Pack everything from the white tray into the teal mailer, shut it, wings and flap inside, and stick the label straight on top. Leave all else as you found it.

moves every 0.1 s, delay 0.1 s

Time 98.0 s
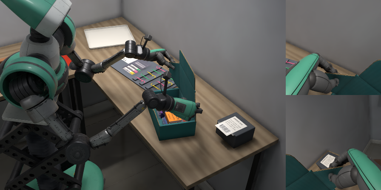C537 R554731534552556565578500437000t513539623i523550625m506555627r490543556l478542551e441750494 L537732607576556467460500408000t515462624i524450626m507446625r490458556l478458551e430758633

R491502508500520501500e499504510 L496503489500480501500e518495487
R489501512500518500500e501501507 L495503484500482501500e520491489
R487501516500515500500m500488494e503499506 L495503480500485501500e520491488
R488500521500509500500e506496502 L498502476500490501500e517492486
R491500522e508494499 L501502476
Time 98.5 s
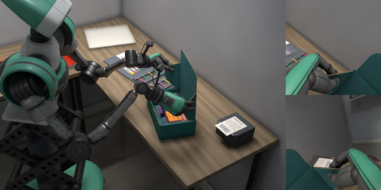C537 R549732539568556547557500418000t515539624i524552626m506552626r490543556l478542551e441751497 L535733601583555490488500401000t516462624i524449626m506448624r490457556l478458551e439754627

R495500516500500501500i498493497m499491495e506495499 L502502483t501487496i498508497m500503499
Rt501511496m499494496e504498500
L501502495t498487496m500499500
hold
R499500504t500510497i499492498m500495498 L500502496
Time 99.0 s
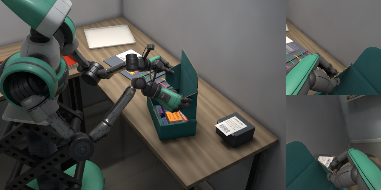C537 R548732542569556546556500417000t516538624i524554626m506551624r490543556l478542551e442750496 L535733598583555491490500401000t518462624i524447626m506448624r490457556l478458551e441754624

R493503502501499500500t499509497i499493498m500496498 L494506495500502500500t497490496i498508497m500502499
R486508500501498499500t499508497 L487510494500502499500t497491497
R481512498502498498500t499507498i498493498 L482515492500503498500t497492497i499507497
R480516498502497498500i498494498m500497499 L481518492500503498500m500501500
R481519498502496498500t499507498 L482521492500504497500t497492497m500500501
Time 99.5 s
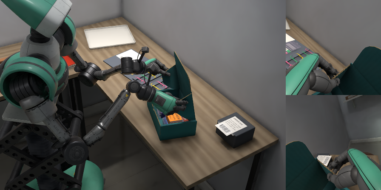C537 R540736540570551549557500418001t516537624i525555627m506552625r490543556l478542551e434754492 L527737596585551490489500401000t516463624i525447626m506449624r490457556l478458551e434757627

R483522498502495498500 L483523492500505498500
R485525498502495498500t500506498l501500501e473505482 L485526493500506498500m500500499
R487527498502494499500r500500501 L488527493500506498500t499491497i498506498l501500501
R489528499502494499500 L491529494500506498500e479503519
R491529499502494499500 L493530494500507498500t501491497r500500501
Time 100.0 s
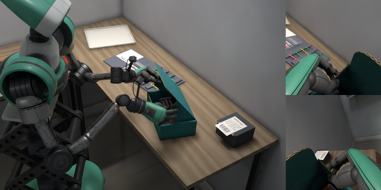C537 R532745539569546555562499422002t515536624i525555627m507552626r490543557l479542552e421757484 L520747594588545484482500402001t515465624i525447626m506449623r490457556l478458552e422760634

R494528500502495499500 L495529496500506499500m500500501
R496526500502496499500t502508498m499497498 L496525496500505499500
R498518501501497500500 L499518496
L501510497500503501500
L502504497
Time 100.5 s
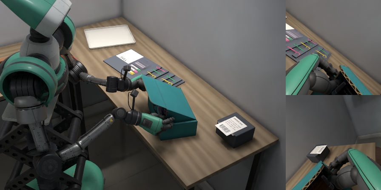C537 R530754538568542559566499425004t514535625i525555627m506552625r490543557l479542552e413758482 L517755593588542480477500403002t515465625i525447626m506449624r490457557l479458552e416761639

hold
Rt502507498i499495498m500498499 Lt501493498i498505498
R500501501500499501500t501502500i500498500m500499500 L502501498500501501500t500497500i499502500
R500500500500500500500t500499500i500501500m500501500 L501500499500500500500t500501500i500499500m500499500
Rt500499500i499501500m500501500 L501500499t500501500i500498501m500498500
R501501501t499498500i499502500m500502500 L501501499500501500500t500501499m500497500
